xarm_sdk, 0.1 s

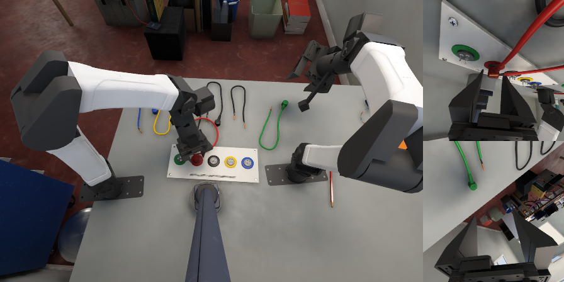R 321 -325 135, 61 14 -78, 32 85 41, 75. L 135 26 29, -57 -22 -79, 35 -94 1, 40. Camera -99 -5 624, 43 -4 -90, -8 -100 0
right.set_servo_cartesian([321.0, -325.1, 134.7, 152.3, 28.4, 145.2])
right.set_gripper_position(850)
left.set_servo_cartesian([134.6, 25.6, 29.2, 179.4, 37.9, 19.9])
left.set_gripper_position(453)

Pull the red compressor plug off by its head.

left.set_gripper_position(404)
